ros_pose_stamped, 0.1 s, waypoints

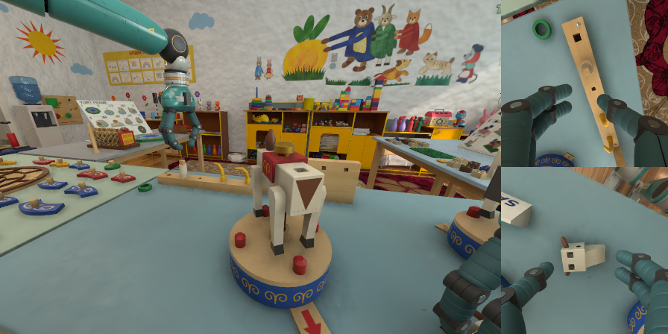R 372 -124 56, 0 0 -100, -59 81 0, 74, tips 0 -46 146, 12 45 147, -12 45 147. L 557 421 135, -1 0 -100, 98 -18 -1, 29, tips 0 24 145, 12 -23 146, -12 -23 146. Base. Head 25 19. Camera 184 40 237, 86 40 -33, 42 -91 0
right_pose: {position: {x: 0.3718, y: -0.1244, z: 0.0561}, orientation: {x: 0.312, y: -0.950, z: 0.001, w: 0.000}}
right_gripper: {position: 0.0740}
right_thumb: {thumb_x: 0.0000, thumb_y: -0.0463, thumb_z: 0.1457}
right_index: {index_x: 0.0115, index_y: 0.0448, index_z: 0.1466}
right_middle: {middle_x: -0.0115, middle_y: 0.0448, middle_z: 0.1466}
left_pose: {position: {x: 0.5566, y: 0.4212, z: 0.1347}, orientation: {x: -0.769, y: -0.639, z: 0.004, w: 0.002}}
left_gripper: {position: 0.0294}
left_thumb: {thumb_x: 0.0000, thumb_y: 0.0238, thumb_z: 0.1453}
left_index: {index_x: 0.0115, index_y: -0.0228, index_z: 0.1464}
left_middle: {middle_x: -0.0115, middle_y: -0.0227, middle_z: 0.1463}
base: {forward: 0.0000, left: 0.0000, turn_left: 0.000}
head: {pan: 0.436, tilt: 0.336}

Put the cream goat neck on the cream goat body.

right_pose: {position: {x: 0.3719, y: -0.1246, z: 0.0564}, orientation: {x: 0.312, y: -0.950, z: 0.003, w: 0.001}}
right_gripper: {position: 0.0748}
right_thumb: {thumb_x: 0.0000, thumb_y: -0.0468, thumb_z: 0.1457}
right_index: {index_x: 0.0115, index_y: 0.0456, index_z: 0.1466}
right_middle: {middle_x: -0.0115, middle_y: 0.0456, middle_z: 0.1466}
left_pose: {position: {x: 0.5653, y: 0.4437, z: 0.1037}, orientation: {x: -0.738, y: -0.675, z: 0.000, w: 0.001}}
left_gripper: {position: 0.0288}
left_thumb: {thumb_x: 0.0000, thumb_y: 0.0239, thumb_z: 0.1453}
left_index: {index_x: 0.0115, index_y: -0.0229, index_z: 0.1464}
left_middle: {middle_x: -0.0115, middle_y: -0.0229, middle_z: 0.1463}
base: {forward: 0.0000, left: -0.0001, turn_left: 0.000}
head: {pan: 0.430, tilt: 0.333}
